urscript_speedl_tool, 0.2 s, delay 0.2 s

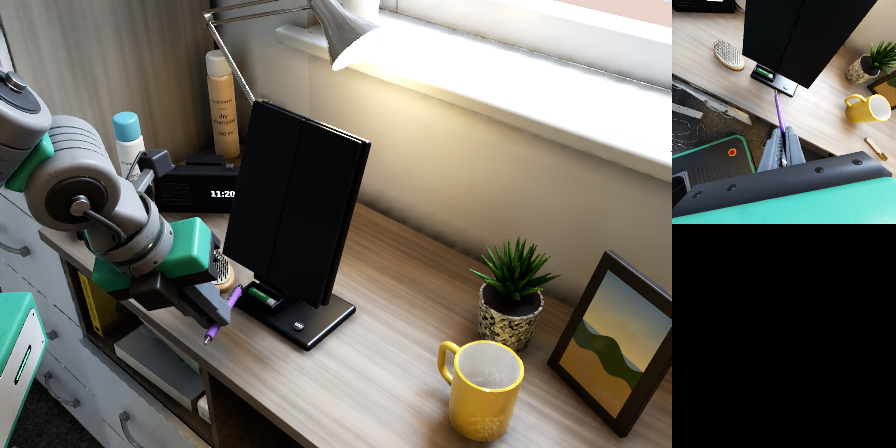R -136 525 556, 32 89 32, 95 -31 -7, 8. Camera 693, 0 59 81, 100 0 0

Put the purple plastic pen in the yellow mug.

speedl(in_tool([-0.051, 0.214, 0.059, -0.21, -0.27, -1.10]), a=5)
rq_move(254)
